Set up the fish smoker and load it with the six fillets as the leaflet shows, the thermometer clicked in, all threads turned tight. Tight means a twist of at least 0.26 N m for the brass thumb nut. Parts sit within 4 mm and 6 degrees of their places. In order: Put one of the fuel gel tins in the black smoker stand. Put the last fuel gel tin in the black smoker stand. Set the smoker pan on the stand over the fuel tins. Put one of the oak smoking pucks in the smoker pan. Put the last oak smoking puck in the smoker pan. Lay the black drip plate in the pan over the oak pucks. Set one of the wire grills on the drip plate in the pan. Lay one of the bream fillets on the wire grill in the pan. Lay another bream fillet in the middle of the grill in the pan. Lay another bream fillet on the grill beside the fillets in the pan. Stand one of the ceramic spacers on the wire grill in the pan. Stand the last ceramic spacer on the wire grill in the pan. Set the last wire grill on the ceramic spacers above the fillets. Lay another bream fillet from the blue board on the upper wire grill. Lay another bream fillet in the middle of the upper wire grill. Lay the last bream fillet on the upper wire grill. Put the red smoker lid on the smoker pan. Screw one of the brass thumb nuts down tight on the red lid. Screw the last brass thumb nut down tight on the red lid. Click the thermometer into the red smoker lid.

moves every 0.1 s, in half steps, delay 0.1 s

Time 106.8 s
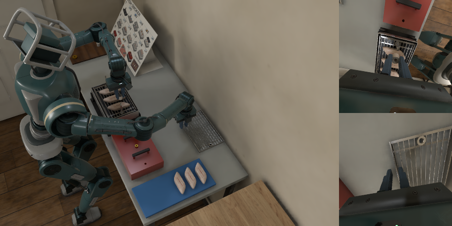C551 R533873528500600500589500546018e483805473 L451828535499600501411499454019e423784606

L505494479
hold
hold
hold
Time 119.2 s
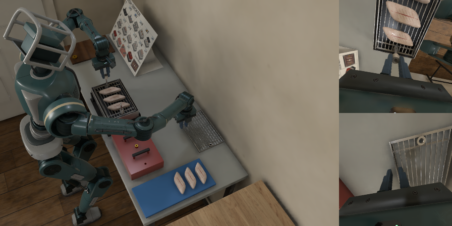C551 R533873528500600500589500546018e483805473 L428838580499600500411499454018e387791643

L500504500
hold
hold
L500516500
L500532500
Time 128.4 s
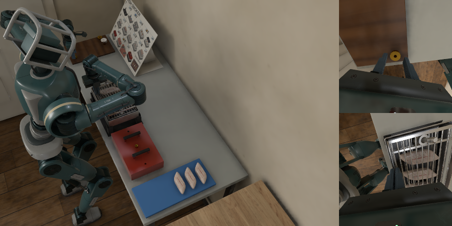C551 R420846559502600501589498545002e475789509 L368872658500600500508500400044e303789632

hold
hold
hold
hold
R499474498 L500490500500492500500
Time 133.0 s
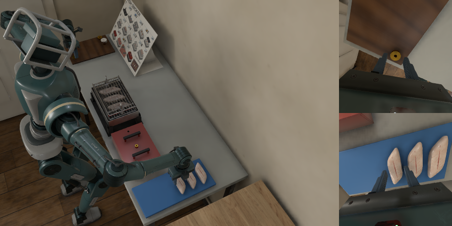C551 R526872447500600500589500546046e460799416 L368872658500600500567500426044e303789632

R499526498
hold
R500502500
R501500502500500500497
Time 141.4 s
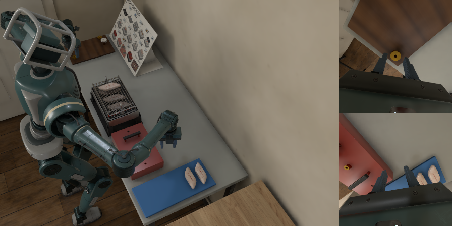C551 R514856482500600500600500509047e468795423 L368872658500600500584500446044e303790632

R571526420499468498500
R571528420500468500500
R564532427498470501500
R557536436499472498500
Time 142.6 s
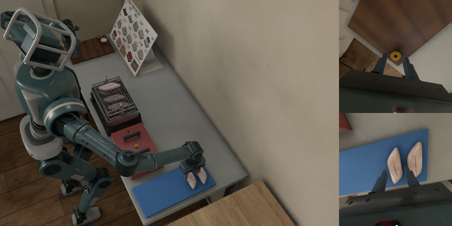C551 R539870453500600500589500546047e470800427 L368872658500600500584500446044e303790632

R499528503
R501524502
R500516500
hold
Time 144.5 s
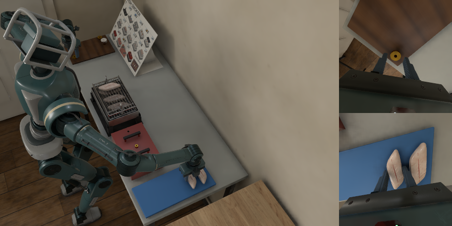C551 R539876454500600500589500546038e471802429 L369872658500600500584500446044e303790632

R498474501
R494448507500502500500
R479430523500510500500
R460424543500520500500e484466474
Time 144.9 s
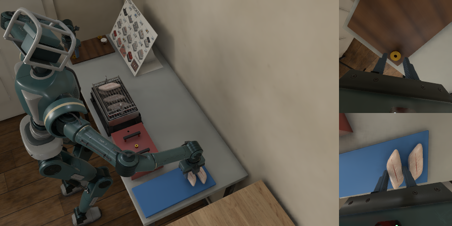C551 R537869455500600500590500544038e470800427 L369872658500600500584500446044e303790632

R447430558500526500500
R439444566500528500500
R434456569500530500500
R431462573501532502500
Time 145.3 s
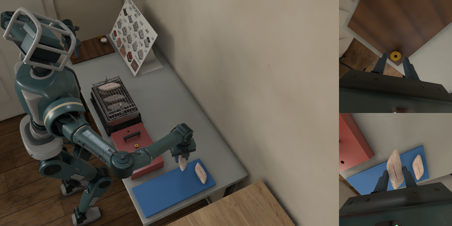C551 R525855468501600500597499526038e467794422 L368872658500600500584500446044e303790632

R430466575501534502500
R431470577501534502500
R429474578501534502500
R429474578502534499500
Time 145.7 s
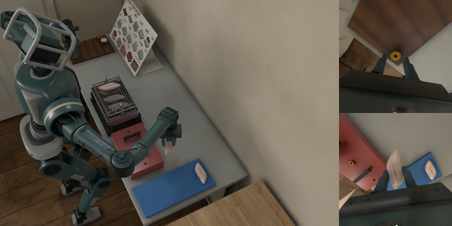C551 R510848484500600500600500501038e467793422 L368872658500600500584500446044e303790632

R429474578502534499500
R426474577501534502500e525486538
R428474576501534502500e528486541
R430474575501534502500e530486551
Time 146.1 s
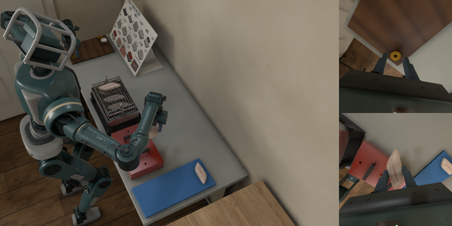C551 R494842501501600500597499475038e472791429 L369872658500600500584500446044e303790632

R428476576501534502500e531484561
R429474578500534500500
R428474576500534500500
R428474576501534502500
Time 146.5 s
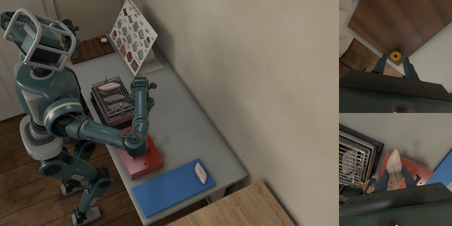C551 R478836518501600499588499452038e478788442 L368872658500600500584500446044e303790631

R428474576503534501500
R430474575503536501500
R430476575501536502500
R429478578500534500500
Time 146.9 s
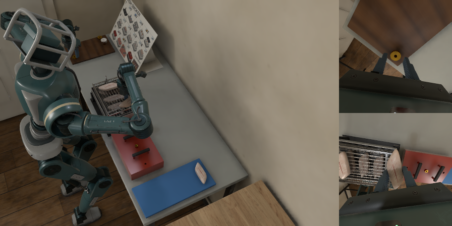C551 R462831535501600500572500431038e483784461 L369872658500600500584500446044e303790631

R427484579500534500500
R428496576501534502500e488476599
R437520566501530502500
R451542551500524500500
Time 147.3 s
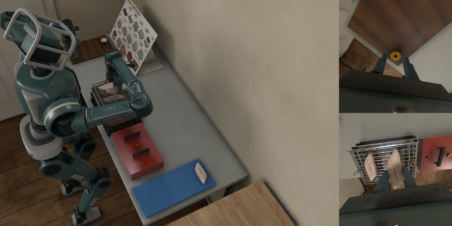C551 R447829552501600500552499415038e482778484 L369872658500600500584500446044e303790631

R472548528
R491540510503504501500
R500522500
hold
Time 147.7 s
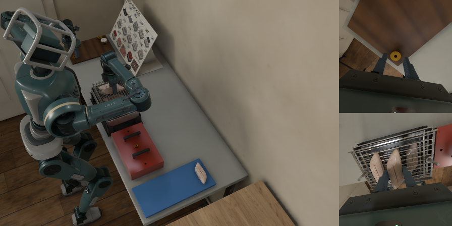C551 R441838557500600500545500411038e480781494 L369872658500600500584500446044e303790632

R500500500
hold
R500502500
R503516501500502500500
R503532501499504498500
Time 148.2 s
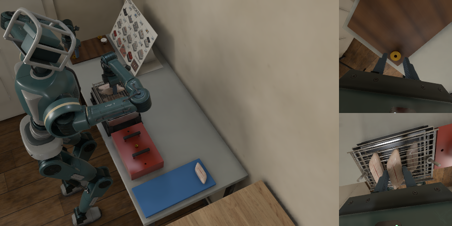C551 R442838557500600500545500411038e480782493 L369872658500600500584500446044e303790632

R500534500
R498528501500502500500
R500514500
R500506500500500500508
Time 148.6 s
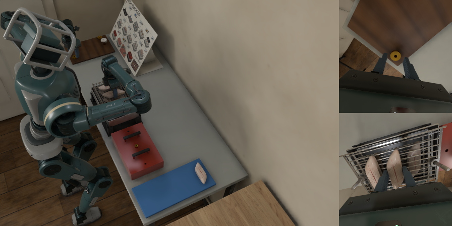C551 R442845557501600500543499410038e481785494 L369872658500600500584500446044e303790632

R500502500
hold
hold
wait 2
R503478497 L500488500500496500500
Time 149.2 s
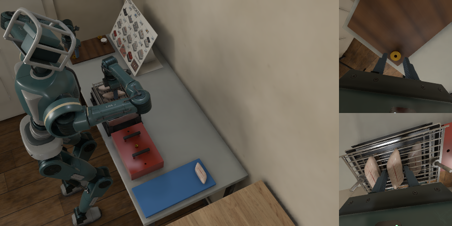C551 R442846557501600500543499410046e481786494 L368872658500600500584500446044e303790632

R511456489500496500504 L500480500500492500500
R536454470500484500500 L500486500502486499500
R559466448500474500500 L500500500500484500500
R574486436500470500500 L500510500500488500500
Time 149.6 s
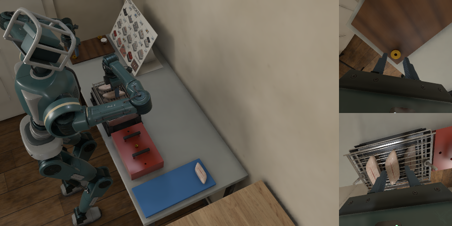C551 R445839554501600500548499412050e482782489 L368869658500600500587500451044e302790631

R577502433500468500500 L500516500500492500500
R577512433499468498500 L500512500
R575518433499468498500 L500506500
R577522433498468501500
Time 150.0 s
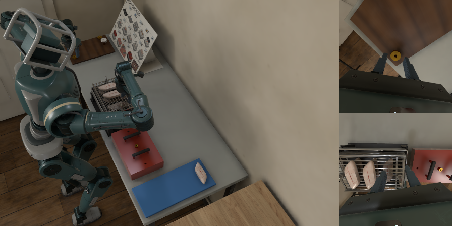C551 R462838539501600501567500426050e484785468 L369871658500600500590500457044e303790631

R577524433498468501500
R575524433499468498500e483510425
R575524433499468498500
R575524433499468498500
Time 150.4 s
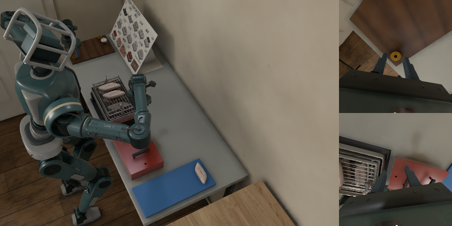C551 R479843525500600500583500444050e481788450 L368872658500600500590500457044e303790631

R575524433500468500500
R575524433500468500500
R576524435499468498500
R575524433499466498500
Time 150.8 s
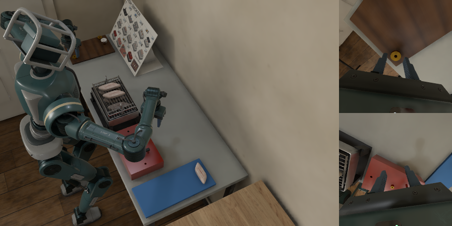C551 R495848510500600500594500465050e477791437 L368872658500600500590500457044e303790631

R574524434500468500500
R575526433500468500500
R575524433497468499500e493500488
R575524433497468499500
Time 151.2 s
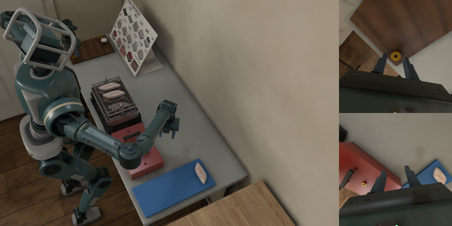C551 R512854495500600501599500489050e473794431 L368872658500600500590500457044e303790631

R576524435499466498500
R574526434500466500500
R574526434500468500500
R574526436499468498500
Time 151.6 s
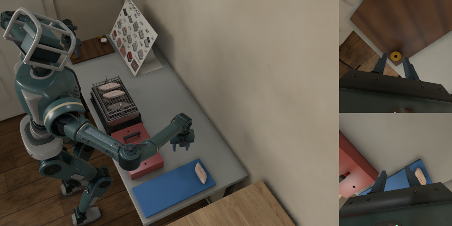C551 R529859480500600500599500514050e473795431 L368872658500600500590500457044e303790632

R574526436499468498500
R571526439499470498500
R561528447500472500500
R544526462500480500500
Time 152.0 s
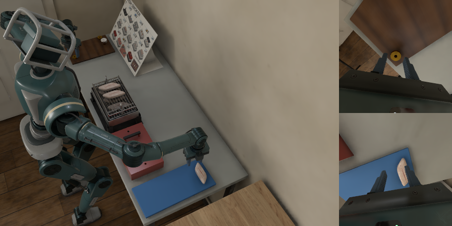C551 R545865466500600500593500536050e477798438 L368872658500600500590500457044e303790632

R526524478497488499500
R512514493
hold
hold
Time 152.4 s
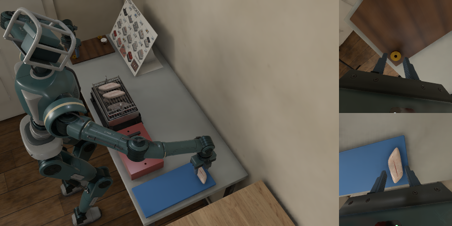C551 R551870460500600500589500546050e479801445 L368872658500600500590500457044e303790632

hold
R500512500
R502526499
R502530499
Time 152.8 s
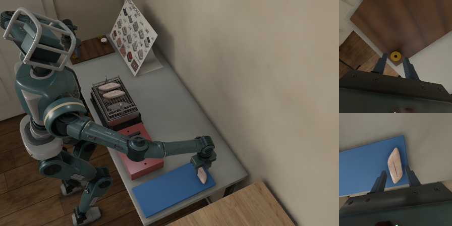C551 R551871460500600499589500546050e479802446 L368872658500600500590500457044e303790632

R499526498502500499500
R499514498
R500506500500500500500
hold
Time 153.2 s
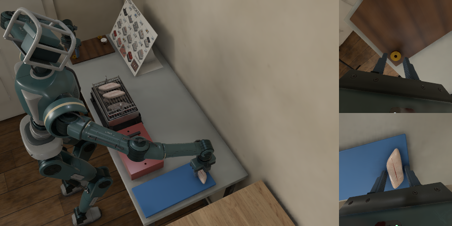C551 R552876460500600500589500546050e480804447 L368872658500600500590500457044e303790632

R500500500500500500497
R499500498500500500496
R500500500
R500500500500500500497
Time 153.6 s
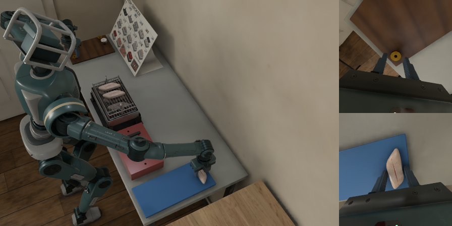C551 R552876460500600500589500546046e480805447 L368872658500600500590500457044e303790632

hold
R500500500500500500497
hold
R500500500500500500497
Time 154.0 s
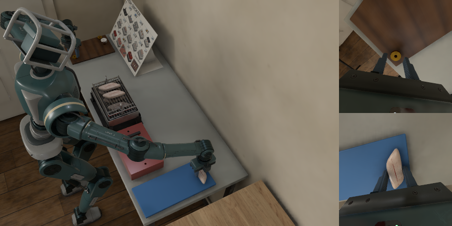C551 R552876460500600500589500546040e480805447 L368872658500600500590500457044e303790632

hold
hold
hold
hold
R487484511500506500500
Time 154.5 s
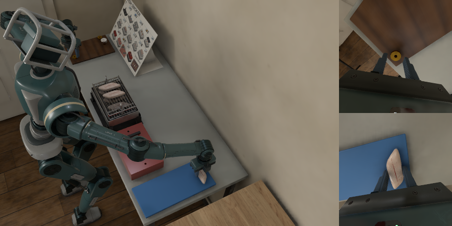C551 R552876460500600500589500546038e480805447 L368872658500600500590500457044e303790632

R469470526500514500500
R449460540500522500500
R433456555500530500500
R425456562500534500500e478470453
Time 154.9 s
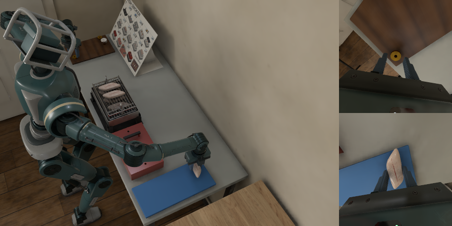C551 R543870467500600500594500534038e477801439 L368872658500600500590500457044e303790632

R423460563502534499500e482472464
R423462563503534501500
R423462563501534502500
R423462563501534502500
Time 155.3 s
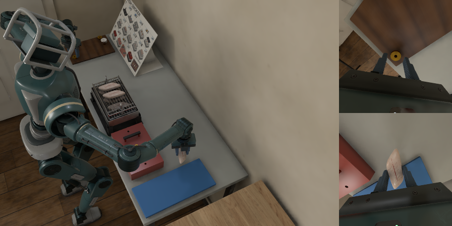C551 R526861480501600500600499508038e472795430 L368872658500600500590500457044e303790631

R423460563501534502500 L500500500
R423462563501534502500
R424462565502534499500
R424462565502534499500
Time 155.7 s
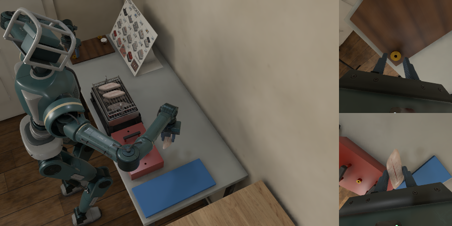C551 R509853494501600500598499483038e472793429 L368872658500600500590500457044e303790631

R423462563501534502500
R423464563501534502500e518484530
R423464563501534502500e520482535
R423464563501534502500e522478547
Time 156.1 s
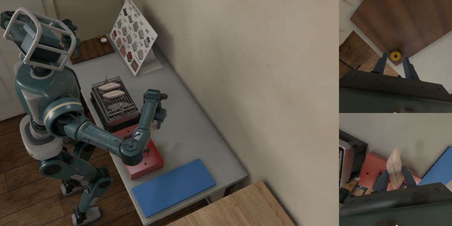C551 R492844508501600500591499458038e475790434 L368871658500600500590500457044e303790632

R423462563501534502500
R422462561501534502500
R422462561500534500500
R423464563500534500500
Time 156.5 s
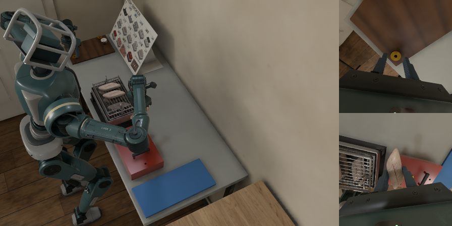C551 R475836521501600500577499437038e480786445 L368872658500600500590500457044e303790631

R423466563501536502500
R421472564501536502500
R421484564501534502500
R431510556501530502500
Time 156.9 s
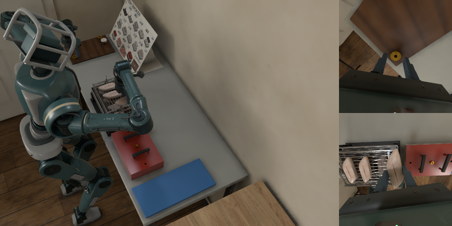C551 R458829535501600500558499419038e483780463 L368872658500600500590500457044e303790631

R446534544500526500500
R469544525500516500500e500508540
R488538509
R498522501
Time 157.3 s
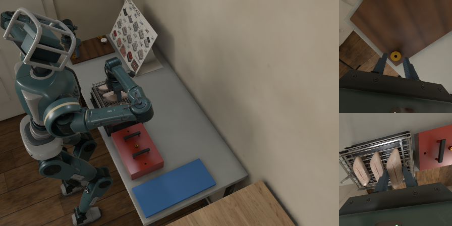C551 R448836543501600499545499411038e483779478 L368872658500600500590500457044e303790631

hold
hold
hold
R502516499
R502532499500502500500
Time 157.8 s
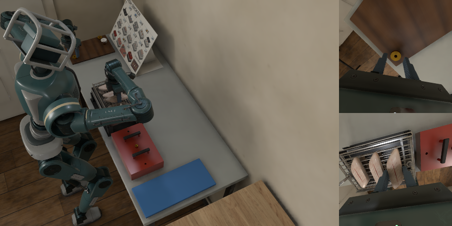C551 R448838543501600499545499411038e483781478 L368872658500600500590500457044e303790631

R500534500
R498526501
R497516499
R500506500500500500508
